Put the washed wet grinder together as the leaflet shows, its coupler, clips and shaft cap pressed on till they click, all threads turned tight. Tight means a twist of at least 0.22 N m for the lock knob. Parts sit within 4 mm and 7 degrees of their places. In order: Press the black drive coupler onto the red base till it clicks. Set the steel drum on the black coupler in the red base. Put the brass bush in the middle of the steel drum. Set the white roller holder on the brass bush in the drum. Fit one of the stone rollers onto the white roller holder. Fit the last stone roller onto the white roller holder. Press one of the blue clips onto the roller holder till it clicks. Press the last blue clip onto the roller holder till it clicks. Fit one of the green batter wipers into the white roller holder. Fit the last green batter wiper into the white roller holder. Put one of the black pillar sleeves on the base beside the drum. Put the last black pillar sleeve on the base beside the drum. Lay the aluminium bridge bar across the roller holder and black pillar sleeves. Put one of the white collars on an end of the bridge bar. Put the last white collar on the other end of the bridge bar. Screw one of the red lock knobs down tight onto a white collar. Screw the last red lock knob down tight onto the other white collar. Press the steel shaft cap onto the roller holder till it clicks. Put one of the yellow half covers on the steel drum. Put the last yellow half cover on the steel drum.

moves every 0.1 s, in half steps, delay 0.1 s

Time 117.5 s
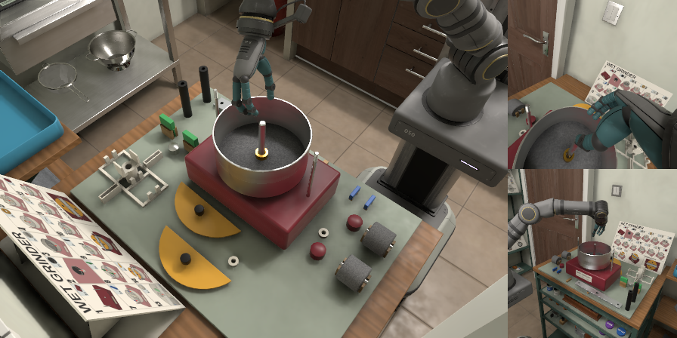C553 R504632383531592477436502423039t513514604i518564605m503565605e582596420

B500467500
B500456500
B500447500
B501441499
B501437499
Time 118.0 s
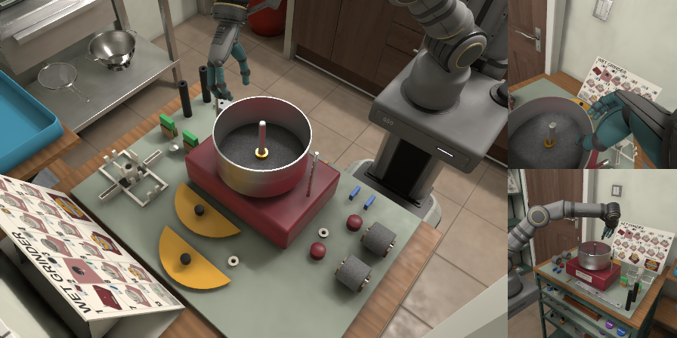C553 R490632395531592477436502423039t513514604i518564605m503565605e568596432

B500437500
B500440500
B500447500
B500457500
B500468500
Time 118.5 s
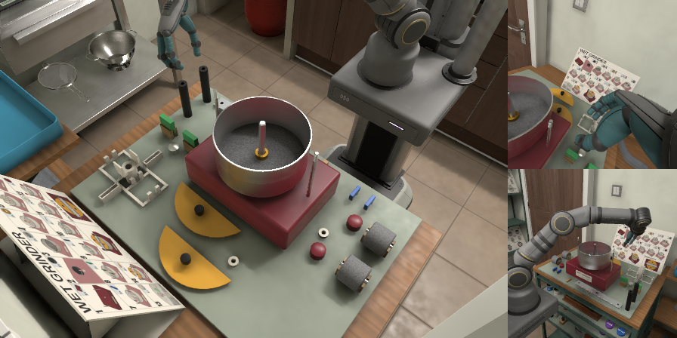C553 R463632417531592476436502423039t513514604i518564605m503565605e540596455

B500481500
hold
hold
hold
hold
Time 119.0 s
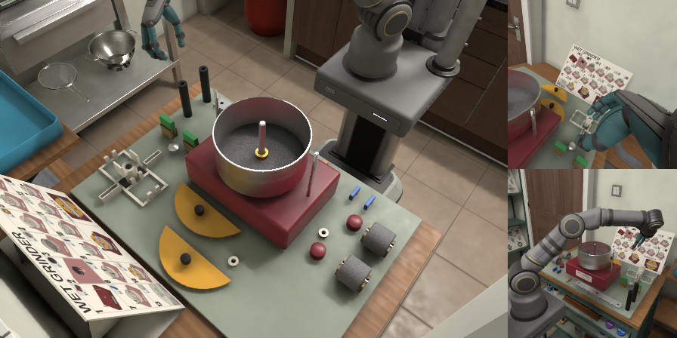C553 R459632421531592477436502423039t513514604i518564605m503565605e537596458

R489506490500500502500t500498500i500503500m500502500
R481518477499500504500t500493500i500508500m500507500
R468540458501500508500t500488500i500513500m500512500
R454566444502500514500
R446586432502500525500
